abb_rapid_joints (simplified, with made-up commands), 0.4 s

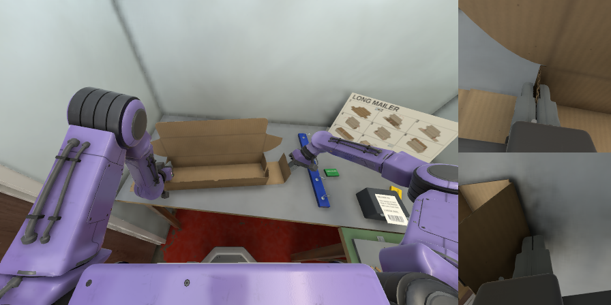R joints 89 54 60 77 -28 -73 23, 509 -285 29, -15 49 -86, -2 -87 -49, 0. L joints 119 -9 -10 122 -20 67 -2, 523 294 63, 82 7 -57, 8 -100 -1, 5. Torso joints 778. Base. Head 0 53. Camera 123 -2 686, 61 0 -80, 0 -100 0
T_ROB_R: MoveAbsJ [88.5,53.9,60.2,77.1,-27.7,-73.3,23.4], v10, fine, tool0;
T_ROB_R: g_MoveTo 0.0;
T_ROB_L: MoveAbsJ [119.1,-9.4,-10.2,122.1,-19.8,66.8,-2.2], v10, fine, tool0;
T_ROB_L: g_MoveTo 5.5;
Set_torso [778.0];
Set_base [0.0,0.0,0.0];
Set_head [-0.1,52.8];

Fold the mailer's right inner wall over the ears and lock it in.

T_ROB_R: MoveAbsJ [95.1,55.4,60.1,84.3,-26.8,-74.9,30.2], v150, fine, tool0;
T_ROB_R: g_MoveTo 5.0;
T_ROB_L: MoveAbsJ [117.6,-9.4,-10.4,121.1,-19.9,68.2,-2.6], v20, fine, tool0;
T_ROB_L: g_MoveTo 0.0;
